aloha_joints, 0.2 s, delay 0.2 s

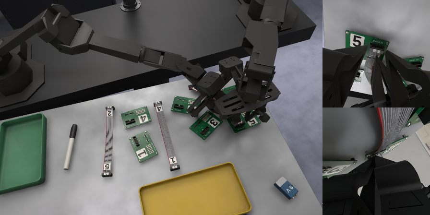R joints 65 60 47 -57 30 87, 449 154 20, 70 50 -51, -42 87 27, 0. L joints 36 37 68 2 77 -140, 469 164 33, -4 0 -100, 8 -100 0, 34. Camera 762 -80 630, -55 8 -83, 27 96 -9
[0.631, 0.643, 1.190, 0.026, 1.340, -2.438, 0.51, 1.130, 1.046, 0.812, -0.988, 0.525, 1.520, 0.00]

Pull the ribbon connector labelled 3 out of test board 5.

[0.629, 0.643, 1.197, 0.031, 1.330, -2.441, 0.36, 1.130, 1.046, 0.812, -0.988, 0.525, 1.520, 0.00]
